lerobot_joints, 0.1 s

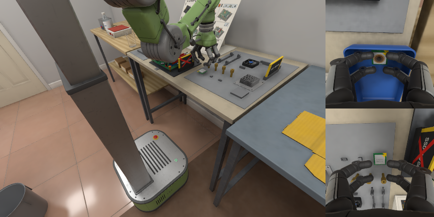R joints -17 -17 32 92 129 136 57, 399 -98 852, 0 0 -100, 1 100 0, 29, tips 18 -23 131, 18 22 130, -18 22 131, -18 -22 131. L joints 30 38 0 47 148 102 26, 544 468 804, 0 0 -100, 3 100 0, 23, tips 18 19 130, 18 -20 130, -18 -15 129, -18 15 129. Torso joints 778. Base. Camera -133 -555 1193, 37 65 -66, 80 -58 -13
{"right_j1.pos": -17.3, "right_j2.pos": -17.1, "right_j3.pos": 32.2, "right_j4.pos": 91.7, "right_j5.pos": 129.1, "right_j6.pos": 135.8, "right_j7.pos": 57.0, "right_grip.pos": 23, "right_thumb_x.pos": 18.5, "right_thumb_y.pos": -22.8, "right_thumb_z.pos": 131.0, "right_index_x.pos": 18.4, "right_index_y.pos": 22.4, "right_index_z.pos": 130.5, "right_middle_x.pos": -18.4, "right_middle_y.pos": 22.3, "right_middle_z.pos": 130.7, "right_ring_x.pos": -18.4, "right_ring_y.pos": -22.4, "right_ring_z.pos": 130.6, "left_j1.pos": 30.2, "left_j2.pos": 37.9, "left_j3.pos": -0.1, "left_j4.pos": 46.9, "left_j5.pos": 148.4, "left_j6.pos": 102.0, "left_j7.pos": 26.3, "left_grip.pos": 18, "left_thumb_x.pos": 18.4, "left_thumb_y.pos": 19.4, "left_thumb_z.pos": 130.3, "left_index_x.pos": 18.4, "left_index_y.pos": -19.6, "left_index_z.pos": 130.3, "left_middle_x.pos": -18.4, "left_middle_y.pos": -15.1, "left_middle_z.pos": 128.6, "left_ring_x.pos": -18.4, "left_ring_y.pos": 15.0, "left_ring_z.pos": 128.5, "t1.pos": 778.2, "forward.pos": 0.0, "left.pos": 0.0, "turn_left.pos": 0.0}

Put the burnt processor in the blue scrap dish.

{"right_j1.pos": -17.3, "right_j2.pos": -16.5, "right_j3.pos": 30.8, "right_j4.pos": 91.5, "right_j5.pos": 130.5, "right_j6.pos": 133.8, "right_j7.pos": 58.4, "right_grip.pos": 23, "right_thumb_x.pos": 18.4, "right_thumb_y.pos": -22.7, "right_thumb_z.pos": 131.0, "right_index_x.pos": 18.4, "right_index_y.pos": 22.6, "right_index_z.pos": 130.6, "right_middle_x.pos": -18.4, "right_middle_y.pos": 22.5, "right_middle_z.pos": 130.9, "right_ring_x.pos": -18.4, "right_ring_y.pos": -22.1, "right_ring_z.pos": 130.7, "left_j1.pos": 30.3, "left_j2.pos": 37.9, "left_j3.pos": -0.1, "left_j4.pos": 46.8, "left_j5.pos": 148.5, "left_j6.pos": 101.9, "left_j7.pos": 26.3, "left_grip.pos": 6, "left_thumb_x.pos": 18.4, "left_thumb_y.pos": 17.4, "left_thumb_z.pos": 129.3, "left_index_x.pos": 18.4, "left_index_y.pos": -16.6, "left_index_z.pos": 129.3, "left_middle_x.pos": -18.4, "left_middle_y.pos": -15.6, "left_middle_z.pos": 128.5, "left_ring_x.pos": -18.4, "left_ring_y.pos": 15.5, "left_ring_z.pos": 128.4, "t1.pos": 778.2, "forward.pos": -0.1, "left.pos": -0.1, "turn_left.pos": 0.0}
